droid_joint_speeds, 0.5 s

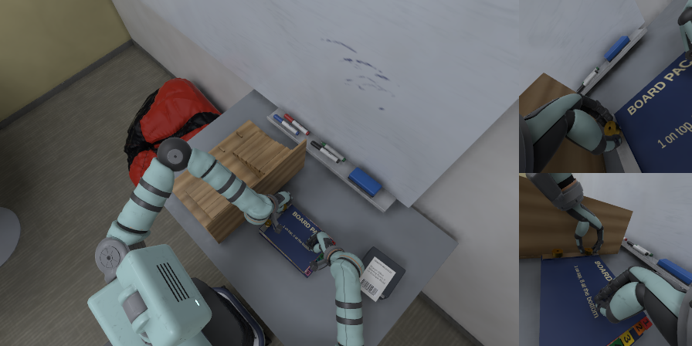R joints 58 44 -30 97 103 -79 37, 550 -76 814, -32 38 -87, 77 64 1, 0, tips 13 34 102, 19 41 105, 4 35 100. L joints 127 44 -118 108 -139 66 -86, 581 78 825, 4 0 -100, -99 -11 -4, 25, tips 15 -21 104, 20 -58 105, 5 -58 105. Torso joints 132. Base. Camera 307 -203 1872, 26 37 -89, 72 -69 -8

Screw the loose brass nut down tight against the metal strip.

[0.00, 0.00, 0.00, 0.00, 0.00, 0.00, 0.00, 0.99, 0.000, 0.000, 0.000, 0.000, 0.000, 0.000, 0.000, 0.000, 0.000, 0.02, -0.50, 0.03, -0.58, 0.52, 0.97, 0.47, 0.69, 0.000, 0.000, 0.000, 0.000, 0.000, 0.000, 0.000, 0.000, 0.000, 0.000, 0.000, 0.000, 0.000]
